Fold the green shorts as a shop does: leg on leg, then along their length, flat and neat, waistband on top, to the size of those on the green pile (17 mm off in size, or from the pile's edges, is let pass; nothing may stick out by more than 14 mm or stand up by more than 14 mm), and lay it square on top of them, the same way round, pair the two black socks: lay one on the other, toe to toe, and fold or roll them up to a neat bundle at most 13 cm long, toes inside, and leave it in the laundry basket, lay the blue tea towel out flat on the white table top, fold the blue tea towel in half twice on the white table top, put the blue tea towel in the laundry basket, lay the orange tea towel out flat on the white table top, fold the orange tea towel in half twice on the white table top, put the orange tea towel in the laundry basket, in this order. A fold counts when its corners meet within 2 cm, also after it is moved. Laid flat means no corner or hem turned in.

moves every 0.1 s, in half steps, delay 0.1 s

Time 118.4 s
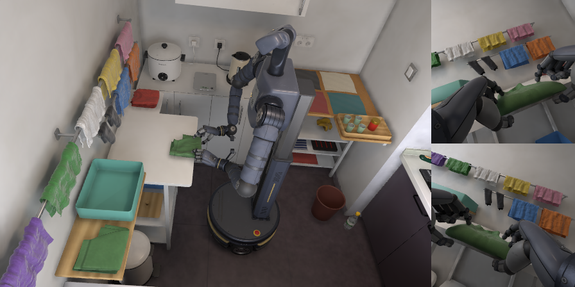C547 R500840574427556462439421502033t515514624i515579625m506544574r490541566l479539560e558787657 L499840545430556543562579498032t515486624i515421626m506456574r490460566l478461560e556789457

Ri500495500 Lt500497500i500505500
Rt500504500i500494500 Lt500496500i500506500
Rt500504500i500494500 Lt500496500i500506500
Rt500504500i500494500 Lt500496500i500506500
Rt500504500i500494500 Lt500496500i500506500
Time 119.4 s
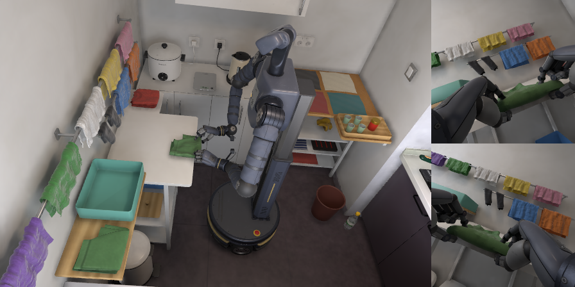C547 R500840574427556462439421502013t515525624i515563626m506543574r490541566l479539560e558787657 L499840545430556543562579498013t515475625i515438626m506456574r490460566l478461560e556789457

Rt500505500i501493500 Lt500495500i501507500
Rt500505500i501493500 Lt500495500i501508499
Rt500505500i501492499 Lt500494500i501508499
Rt500505500i501491498 Lt500494500i501508498
Rt500506500i501491498 Lt500493499i501508498
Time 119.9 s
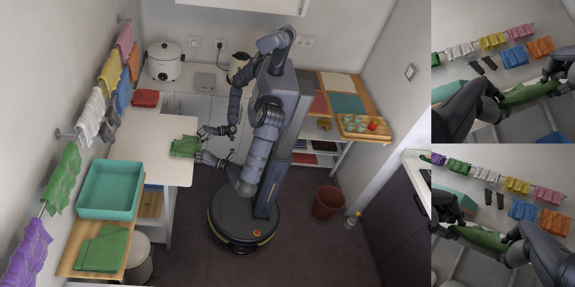C547 R500840574426556462439421502004t515530625i516555627m506543574r490541566l479539560e558787657 L499840545429556543562579498003t515469625i516445626m506456574r490460566l478461560e556789457

Rt500507500i501496499 Lt500492499i501503499
Rt500508499 Lt500491497i501509497
Rt501513496i502486495m500500499r500500499l500500499 Lt501481493i503520492m500500497r500500497l501500498
Rt502523491i504474489m501500497r500500497l500500498 Lt503471488i506529486
Rt503530487i506466483l501500497 Lt503468486i505530484m500500497r500500497l501500497
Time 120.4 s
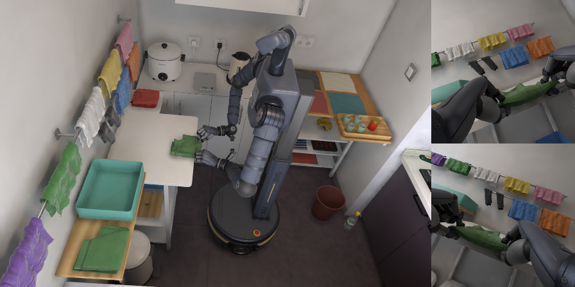C547 R500840574426556462439421502000t515535625i516554626m506544574r490541566l479539559e558787657 L499840545429556543561579498000t516468625i519449626m506456573r490460565l479461559e556789457

Ri507467483m500500497r500500497 Lt503467486i504530484m500500497r500500497l501500497
Rt503529487m500500497r500500497l501501497 Lm500500497r500500497
Rm500500497r500500497 Li506531484m500500497r500500497l500500498
Rm500500497r500500497l500500498 Lm500500497r500500497l500500498
Rm500500497r500500497l500500498 Lm500500497l500500498
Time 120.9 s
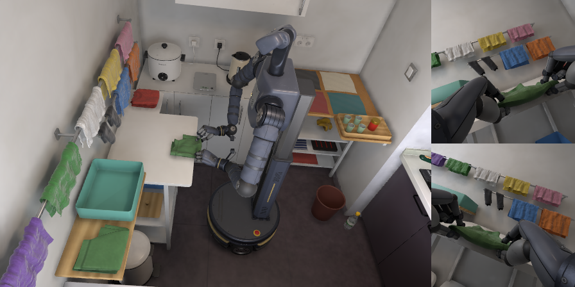C547 R500840574426556462439421502000t515536624i516554626m506544569r490540561l479540555e558787657 L499840545429556543561579498000t514466625i517448626m506456568r490460560l479461555e556789457

Rm500500497l500500498 Lm500500497r500499497l500499498
Rm500500497r500501497l500501498 Lm500500497l500499498
Rm500500497
Rm500501498l500501499 Lm500499498r500499499l500499499
Rm500501498r500501499l500501499 Ll500499499
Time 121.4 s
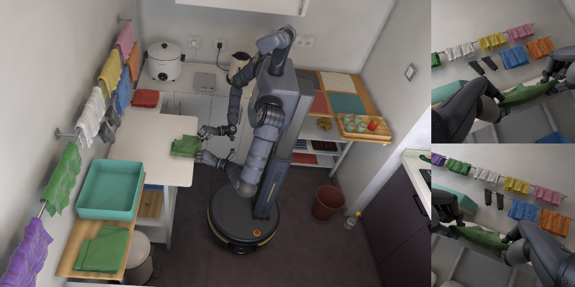C547 R500840574426556462439421502000t515536624i516554626m506544564r490541557l479540552e558787657 L499840545429556543561579498000t514466625i517448626m506456564r490459557l478460552e556789457

Lr499499499
Rr499501499l500501499 Lr499499499l500499499
Rr499501499 Lr499498499
hold
Lr500499500
Rr500501500
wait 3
R498494499 L496494499
R496484501 L494484498
R489470501e488486513 L488470499
R487460501 L485460500
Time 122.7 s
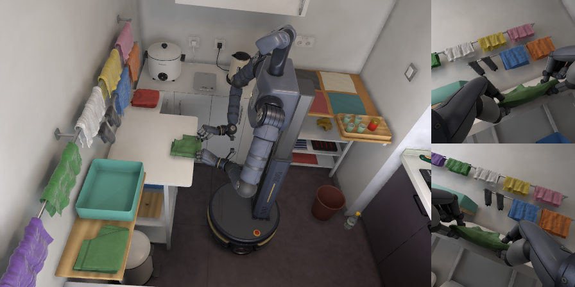C547 R500839574426556462439421502000t515536624i516554626m506545563r490543556l478542551e558786658 L499839545429556543562579498000t514466625i517448626m506455563r490457556l478458551e556789456

R485456500 L484456500
R483456502498500499500 L481456501500502500500
R479454500 L479454500
R477456502501498498500 L477454500501500498500
R473456501501498496500 L473456501
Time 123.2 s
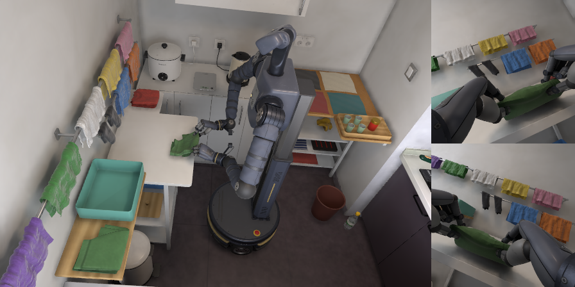C547 R495827574427557462438422502000t515536624i516554626m506545563r490543556l478542551e555782662 L494827545430557544562579497000t515466625i517448626m506455563r490457556l478458551e554785452

R471458500499500496500 L468458502499500498500
R468458502e480480511 L470458502499500496500e478484490
R470458502499500498500 L471458500
R470456502 L469458500501500498500
R472456503501500498500 L471456500501500498500
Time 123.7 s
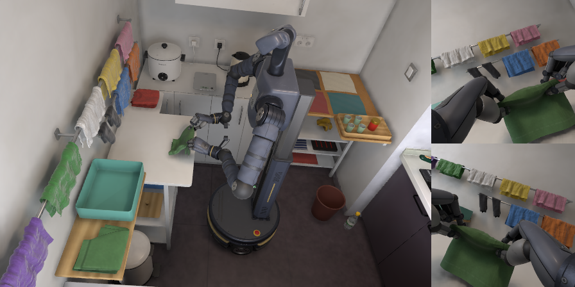C547 R487816574429559461436424502000t515536624i516553626m506545563r490543556l478542551e551777666 L486816545432559543564576497000t515466625i517448626m506455563r490457556l478458551e549781449

R475458501501500496500 L477456502499500496500
R479456500 L479456500
R485456500499500498500 L484456500501500498500
R487454501499500498500e485480510 L487454501501500498500
R491454502501500498500e485478510 L491454502501500498500e482482491
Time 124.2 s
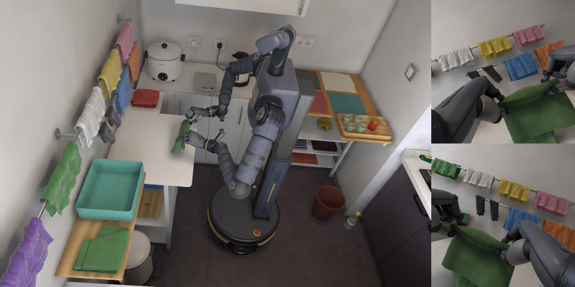C547 R481804575431561461433425502000t515536624i516553626m506545563r490543556l478542551e548773669 L480804545433561543566575497000t515466625i517448626m506455563r490457556l478458551e546777447

R491452502501500498500e487480511 L494454500501500498500
R493452502e489482509 L494452500501500498500
R494452500501500498500 L494452500499500498500
R494450500 L494452500
R494452498501500498500 L494450498501500498500
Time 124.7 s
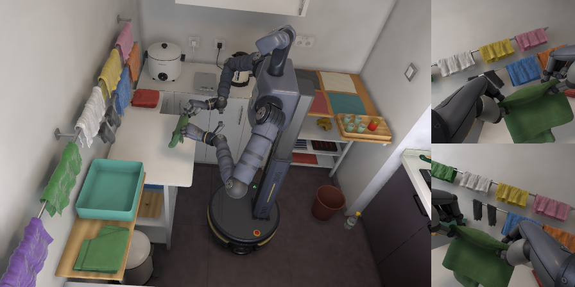C547 R479792575432562462432427502000t515536624i516553626m506545563r490543556l478542551e545767671 L478792545435562543568573497000t515466625i517448626m506455563r490457556l478458551e542773445

R494450500 L494450498
R496450501499500498500 L494450500501500498500
R496448501e484474506 L496450501e478478498
R498450501501500498500e482472505 L498448499
R498450499e484478506 L498450499499500498500
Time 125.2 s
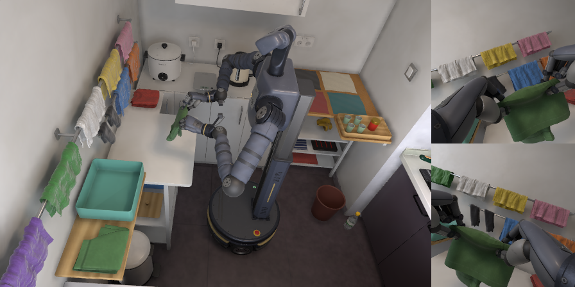C547 R477778575433563461430428503000t515536624i516553626m506545563r490543556l478542551e541762673 L476778546436563543569572497000t515466625i517448626m506455563r490457556l478458551e537769444

R500454500501500498500e486482505 L498454499
R500462500e487482503 L500462500
R500472500 L500474500
R500486500 L500484500
R500494500
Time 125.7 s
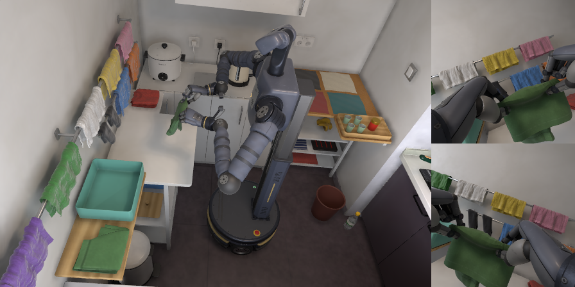C547 R477768575434565462429429502000t515536624i516553626m506545563r490543556l478542551e538757673 L476768545437564543570571497000t515466625i517448626m506455563r490457556l478458551e533765444

hold
hold
hold
hold
L500500500501500498500
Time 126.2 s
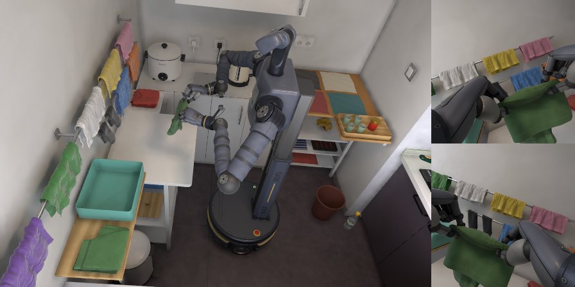C547 R477767575434564462430429502000t515536624i516553626m506545563r490543556l478542551e537757673 L476767545437564543570571497000t515466625i517448626m506455563r490457556l478458551e532765444

hold
hold
hold
hold
hold
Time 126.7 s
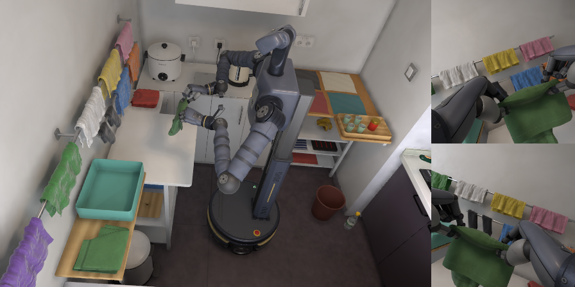C547 R477767575434564462430429502000t515536624i516553626m506545563r490543556l478542551e537757673 L476767545437565543571571497000t515466625i517448626m506455563r490457556l478458551e532765444

hold
hold
hold
hold
hold
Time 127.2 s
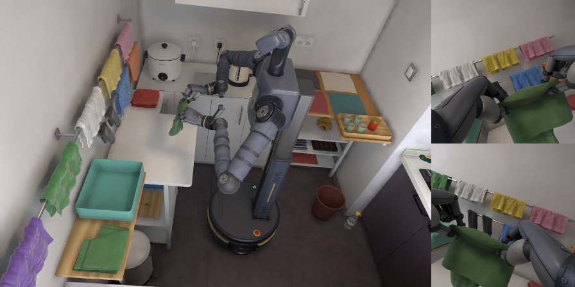C547 R477767575434564462430429502000t515536624i516553626m506545563r490543556l478542551e537757673 L476767545437565543571571497000t515466625i517448626m506455563r490457556l478458551e532765444

B500500502
B500500507
B500500516
B500500525
L501500496 B500500534
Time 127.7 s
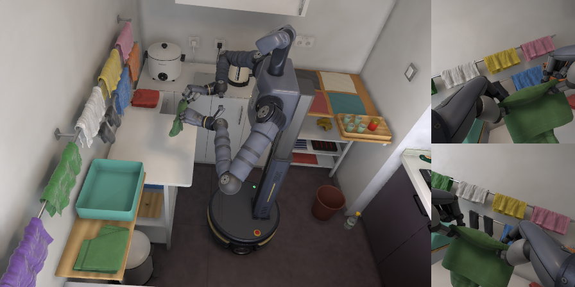C547 R477767573435564460430429501000t515536624i516553626m506545563r490543556l478542551e535757672 L476767543436565542571571498000t515466625i517448626m506455563r490457556l478458551e535765442

R501500496 B500500541
B500500549
B500500555
B500500561
R501498498 B500500567
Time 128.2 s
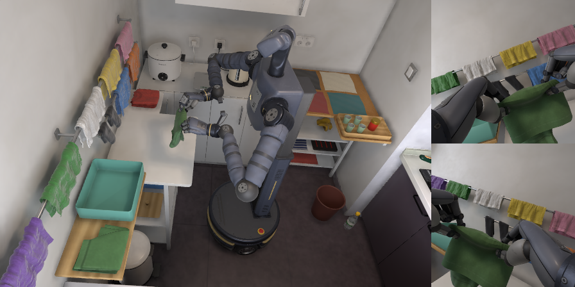C547 R475767553442564450430429490000t515536625i516553626m506545563r490543556l478542551e517757661 L480767524431565531570571510000t514466625i517448626m506455563r490457556l478458551e554765434

R501498498500498500500 B500500572
L503500497 B500500576
B500500579
B500500582
B500500584
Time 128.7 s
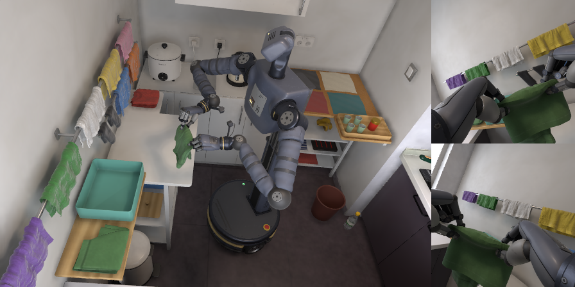C547 R480767521458564436436429471000t516535625i516553626m506545563r490543556l478542551e491757636 L492767494425565511565570528000t514466625i517448626m506455563r490457556l478458551e588764427

L500498500 B500500584
B500500584
B500500583
Lt505469487 B500500581
B500500578
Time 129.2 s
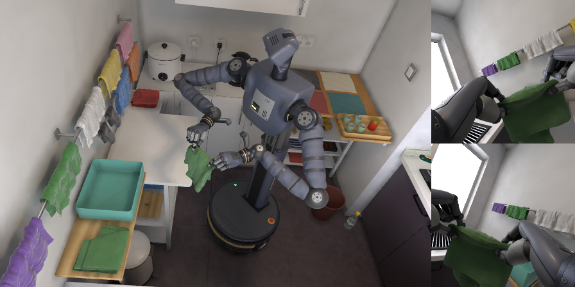C547 R496767488480564426448429452000t516535625i516553626m506545563r490543556l478542551e472757601 L516767465425565488553570547000t513465624i517448626m506455563r490457556l478458551e628764431

B500500575
B500500571
B500500565
B500500559
L499500502 B500500552
